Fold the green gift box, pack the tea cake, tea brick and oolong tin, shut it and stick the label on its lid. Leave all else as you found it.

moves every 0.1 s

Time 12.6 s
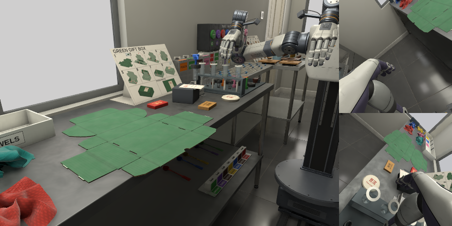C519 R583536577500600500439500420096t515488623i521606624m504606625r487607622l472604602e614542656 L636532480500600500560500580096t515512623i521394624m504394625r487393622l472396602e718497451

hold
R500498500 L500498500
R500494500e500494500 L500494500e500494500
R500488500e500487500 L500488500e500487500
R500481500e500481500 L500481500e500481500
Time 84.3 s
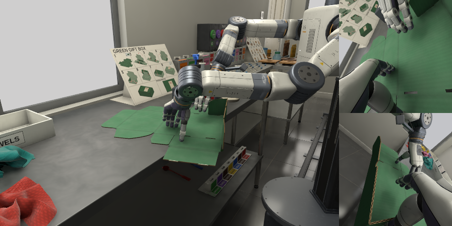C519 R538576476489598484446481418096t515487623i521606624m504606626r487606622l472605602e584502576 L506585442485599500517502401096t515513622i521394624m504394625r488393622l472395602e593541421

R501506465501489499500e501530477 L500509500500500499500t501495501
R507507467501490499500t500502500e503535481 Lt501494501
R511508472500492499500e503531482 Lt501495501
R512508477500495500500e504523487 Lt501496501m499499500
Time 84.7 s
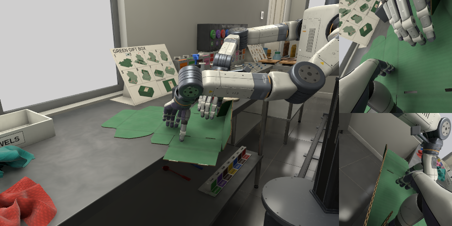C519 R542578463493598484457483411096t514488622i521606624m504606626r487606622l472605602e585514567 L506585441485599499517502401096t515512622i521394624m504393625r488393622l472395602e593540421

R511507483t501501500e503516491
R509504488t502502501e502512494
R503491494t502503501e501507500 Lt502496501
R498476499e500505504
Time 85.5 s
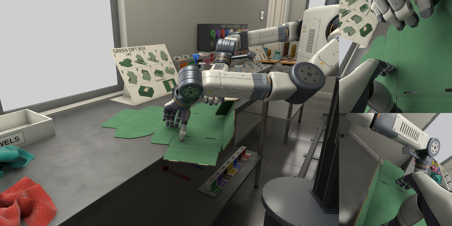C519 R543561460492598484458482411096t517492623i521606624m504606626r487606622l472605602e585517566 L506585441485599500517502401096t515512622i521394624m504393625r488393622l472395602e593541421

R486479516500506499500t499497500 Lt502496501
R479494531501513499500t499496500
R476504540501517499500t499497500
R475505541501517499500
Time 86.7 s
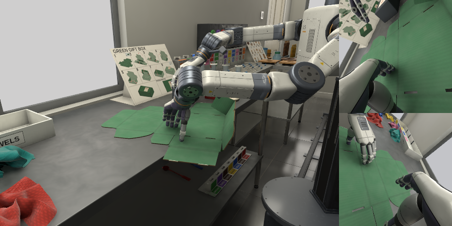C519 R519561502488599493414486451096t515488623i521606624m504606626r487606622l472605602e586512590 L506585441485599499517502401096t515512622i521394624m504393625r488393622l472395602e593541421

hold
hold
Lm499500500
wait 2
R497502499
R497503499
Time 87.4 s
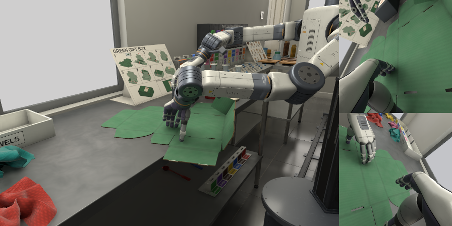C519 R518561502487599493414486450096t515488623i521606624m504606626r487606622l472605602e586511590 L506585441485599499517502401096t515512622i521394624m504393625r488393622l472395602e593541421

hold
hold
Lm500500501
Li501500500
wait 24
Lm500501501
hold
hold
hold
hold
hold
hold
hold
hold
Lm499501501
hold
L500509500
L500500500
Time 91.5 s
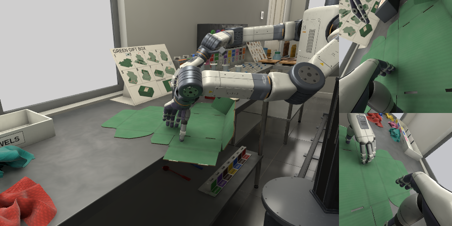C519 R518562502487599493414486450096t515488623i521606624m504606626r487606622l472605602e586512590 L506585441485599500517502401096t515512622i521394624m504394626r488393622l472395602e593541421

L500490500
L499487500
L500490500t499502500m501499499
Lt498503500
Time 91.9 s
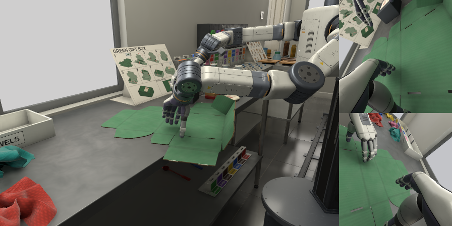C519 R518562502488599493414486450096t515488623i521606624m504606626r487606622l472605602e586512590 L506582442486599499517502401096t517509623i522394624m503394626r488393622l472395602e593540420

Lt498503500
hold
hold
hold
L500500501
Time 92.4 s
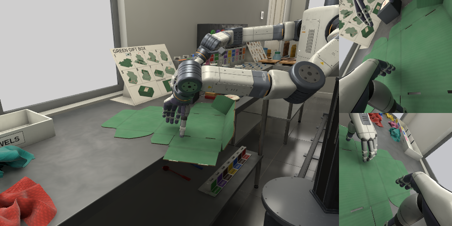C519 R518562502488599493414486450096t515488623i521606624m504606626r487606622l472605602e586512590 L506581442486599499517502401096t516512623i522394624m504393625r488393622l472395602e593540420

hold
hold
hold
R500500502500501500500 L499500502
R499500506 L497500506500501500500 B500500504
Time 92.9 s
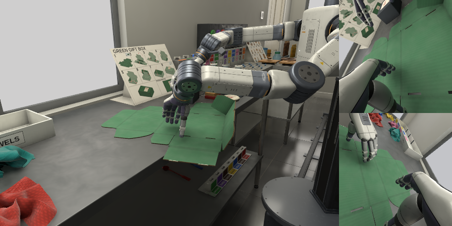C519 R518562502488599493414486451096t515488623i521606624m504606626r487606622l472605602e586512590 L506581442486599499517502401096t516512623i522394624m504393625r488393622l472395602e593540420

R499500511500502500500 L495500512500502500500 B500500509
R499500516500503500500 L493500517500503500500 B500500514
R499500519500504500500 L491500521500504500500 B500500516
R498500522500504500500 L490500524500504500500 B500500518
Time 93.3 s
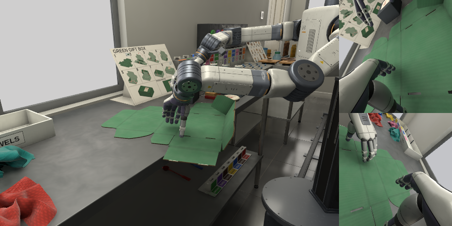C519 R518562502487599493414486451096t515488623i521606624m504606626r487606622l472605602e584512591 L506581442486599500517502401096t516512623i522394624m504393625r488393622l472395602e593538422

R498500522500504500500 L490500524500504500500 B500500518
R498500520500503500500 L492500521500503500500 B500500517
R499500515500502500500 L493500517500503500500 B500500513
R499500510500502499500 L496500511 B500500508
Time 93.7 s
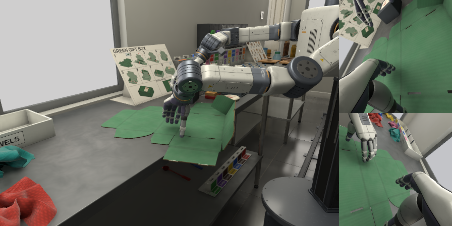C519 R518562502487599493414486451096t515488623i521606624m504606626r487606622l472605602e582512592 L506581441486599500517502401096t516512623i522394624m504393625r488393622l472395602e593536424

R500500505 L498500506
hold
hold
hold
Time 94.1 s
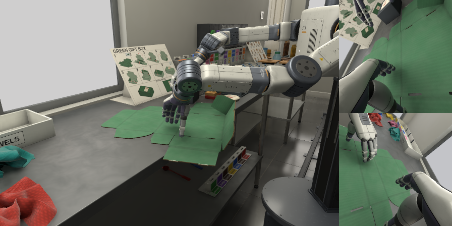C519 R518562502488599493414486451096t515488623i521606624m504606626r487606622l472605602e581512593 L505581442486599500517502401096t516512623i522394624m504393625r488393622l472395602e593536424

hold
Re499493499 L500500500
Re499483499
Re499473497 Le500498501
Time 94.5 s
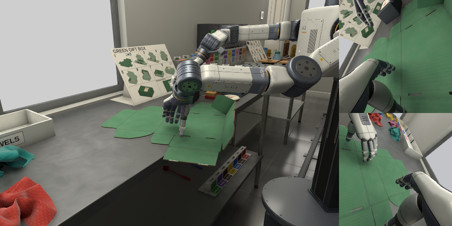C519 R518562502488599493414486451096t515488623i521606624m504606626r487606622l472605602e581509592 L505581442486599500517502401096t516512623i522394624m504393625r488393622l472395602e593536424

Re499468495
Re500469494
Re501469492
Re501476492
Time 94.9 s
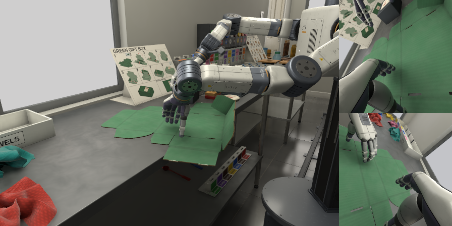C519 R518562502488599493414486451096t515488623i521606624m504606626r487606622l472605602e581497590 L505581442486599500517502401096t516512623i522394624m504393625r488393622l472395602e593536424

hold
hold
hold
hold
Ri499500500m500493500r500499500
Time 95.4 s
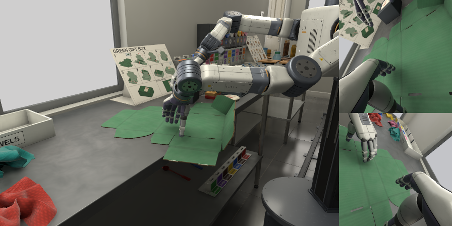C519 R518562502488599493414486451096t515488623i521606624m504606626r487606622l472605602e581494589 L505581442486599500517502401096t516512623i522394624m504393625r488393622l472395602e593536424

Ri497500500m500470495r500480501l501492504
Ri496500500m500447475r501448486l504463506
Ri496500499m501450459r503438456l507439486
Ri497500500m503472458r502461448l506447457
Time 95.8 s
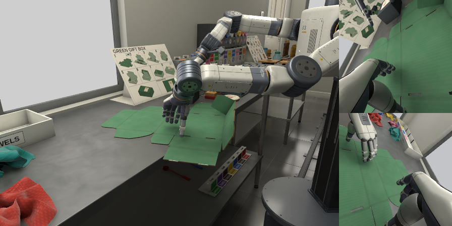C519 R518562502488599493414486451073t515487623i516604625m505547592r489543592l477550598e581494589 L505581442486599500517502401096t516512623i522394624m504393625r488393622l472395602e593536424

Rr501488466l504475456
Rr501499489l500497474
Rm500500496r501500498l500501494
R500501501t500511502i500495502m500500498r500501495l500501496
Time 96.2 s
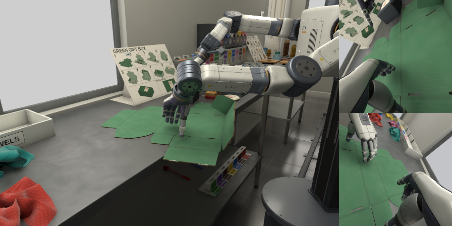C519 R518562502488599493414486451071t516488623i515605624m506544575r490540570l479538562e581494589 L505581442486599500517502401096t516512623i522394624m504393625r488393622l472395602e593536424

R498504505501500501500t500517500i500484500 L499502500
R496508510503500502500r500500497 L499505499
R494511513504501502500t500510494i500489494 L499509499
R494511514504501502500t500511487i500487483 L500512500
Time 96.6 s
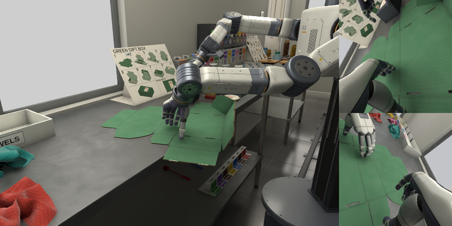C519 R516565507486599497414486451042t516507621i515586621m506544574r490540566l478539559e581495590 L505584442486599500517502401096t516512623i522394624m504393625r488393622l472395602e592536425

R494511513504501502500t500510485 L500514501
R495510513504500502500t500509490i500494492 L500513500
R494511513504500502500t499505497i500498500m500500499r500500499 L500513500
R493513513504501502500t500502498i500498499m500499500r499500500
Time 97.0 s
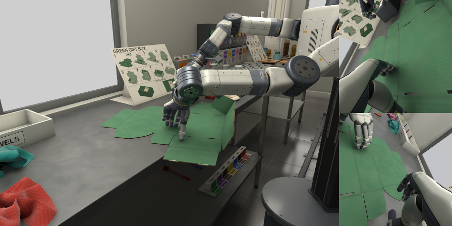C519 R514569512483598503414486451027t515518609i516576610m506544574r490540566l478539559e581497591 L505585442485599500517503401096t515514622i521394624m504394625r488393622l472395602e592537426

R493515511503501502500t500501500r500500499e500502501 L500512499499500499500
R493515510503500502500t501507499i501493497m500500497r500501498l501500498e500503501 Li499500500
R494515509503500502500t501500499i500500499m500501500r500500501l501500500 Lt500497501
R494517508503500501500r500500501 Lm500499501
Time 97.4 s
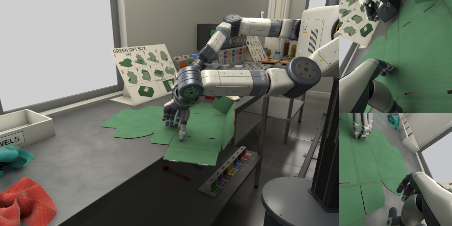C519 R512574517480598507414486451023t516521607i517573607m506544573r490540565l479539559e581499592 L505585442485599500517503402096t514514622i521394624m504394625r488393622l472395602e593538426

R495518505t500497499m500500502l500500501 Lt501497501
R496520502501500500500 Li500501500
R498520500 Lt501496501
R498521499 Lm500499501
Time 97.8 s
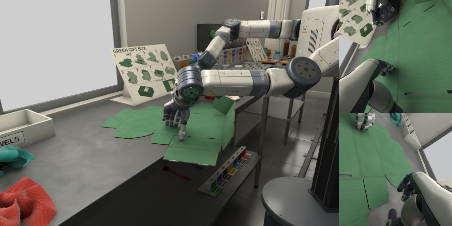C519 R512582518479598508414486450025t516519607i516575607m506544574r490540566l479539559e581503591 L505585442485599500517502402096t515514622i521394624m504394625r488393622l472395602e593538426

R498525498 Li500501501m500499502
R497527498e499516494 Lt501495502
R497519497e499508493 Li501500500
R497508496e499503495
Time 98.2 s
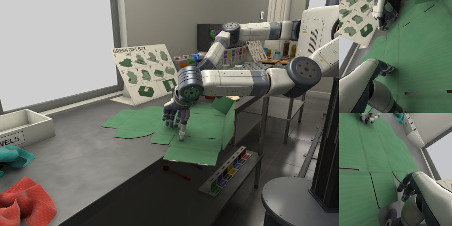C519 R511589517479598508414486450025t516519606i516575607m506544574r490540566l479539559e580508589 L505585442484599500517503402096t515512623i521396625m504393626r488393622l472395602e593537425

R497505495 Li500499500
R496505493 Lt502496501i500497499m500499500
R495505492
R496505492t502499500
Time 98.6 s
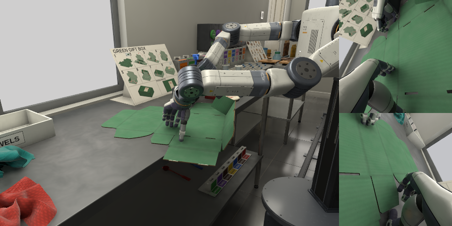C519 R510589515479598508414486450025t515519606i516575607m506544574r490540566l479539559e580509587 L505585442484599500517503402096t514513623i521394624m504393626r488393622l472395602e593538425

R497505494 Lt502495502
R497505494t503499501
R498502495t505500501
R498498496
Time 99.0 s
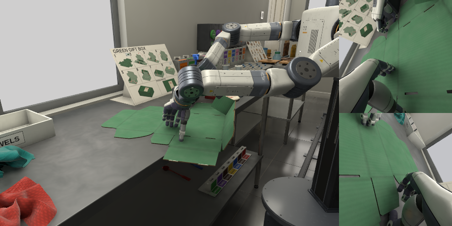C519 R510588514480598509414486450026t514518607i516575607m506544574r490540566l479539559e580509586 L505585442484599500517503401096t515513623i521394624m504394625r488393622l472395602e593538425

R498495496 Lt503495501
R498492494t506501499
R498489493
R498487491
